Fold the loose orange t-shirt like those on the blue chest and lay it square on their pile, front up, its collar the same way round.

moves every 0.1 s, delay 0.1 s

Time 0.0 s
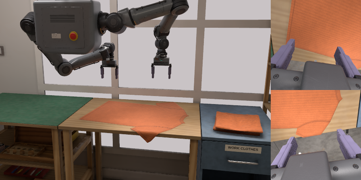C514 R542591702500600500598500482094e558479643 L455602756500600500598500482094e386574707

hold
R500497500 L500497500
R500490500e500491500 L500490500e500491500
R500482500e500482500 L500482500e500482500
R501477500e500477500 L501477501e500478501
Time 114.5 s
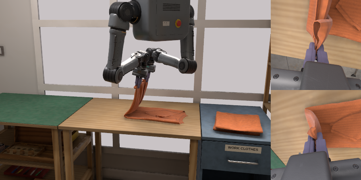C514 R520612776482598506593519468008e583570701 L504613729482598506593519469007e471574648

B482489500
B469481500
B460475500
B455472500
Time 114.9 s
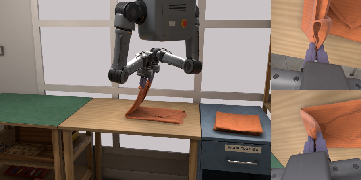C514 R530612772482598506593519468008e591571698 L515613725482598506593519469007e479574645

B455471500
B459474500
B468480500
B480488500
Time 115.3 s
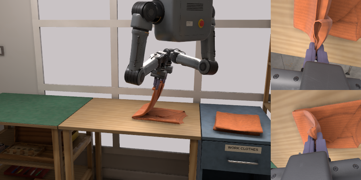C514 R553612765482598506593519468008e613570691 L537613718482598506593519469007e501574638

B493495500
hold
hold
hold
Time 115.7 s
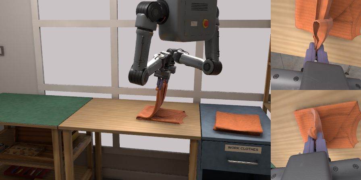C514 R556612764482598506593519468008e619570689 L540612717482598506593519469007e507574636

hold
hold
hold
hold
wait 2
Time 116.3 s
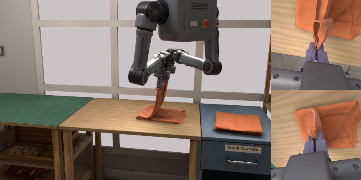C514 R556612764482598506593519468008e619570689 L540613717482598506593519469007e506574636

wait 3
R498499501 L498499501
R496498501 L495498501501500500500
R492496503 L491496503503500499500
R488495504500500501500 L488494504504500499500
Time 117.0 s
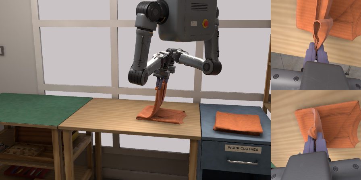C514 R554611764482598506593519468008e619571690 L539612718482598508593519469007e506573636

R484493506 L484492505505500499500
R481490506501500501500 L481490506506500499500
R479489507 L479489507506500499500
R480489507500500501500 L480489507507500499500
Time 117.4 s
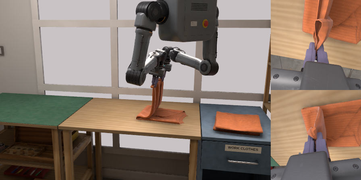C514 R547608767481598506593520468008e616572695 L531608720484597515593520470007e503573632

R480488508 L480488507507500499500
R479488507501500501500 L479487507506500499500
R480486507501500501500 L480486508505500499500
R481484507 L480484507505500500500
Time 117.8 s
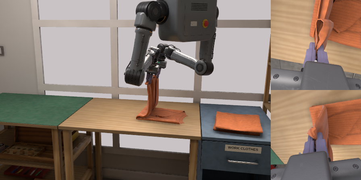C514 R538603770480598507592521469008e610574702 L522603723486596525594521472007e501572627

R479482507500500501500 L479482507505499500500
R479481507501500502500 L479481507505499500500
R481481507 L481480508505500499500
R481482507500500501500 L481482507504500499500
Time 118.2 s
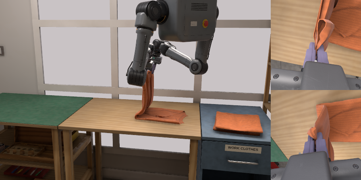C514 R529595773478597508592523469008e603574709 L513594726486594532594523474007e504572625

R480486508500500501500 L480486507504499500500
R480490507 L480491507504499500500
R480495507 L480495507
R481500507 L481500506500500501500
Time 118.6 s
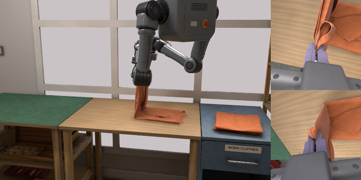C514 R520589776477597508592524469008e595572716 L504589729487592537594523476007e511573625

R481503507 L481503507
R481505507 L481505507499500501500
R484506506 L484506506
R488506504 L487506505
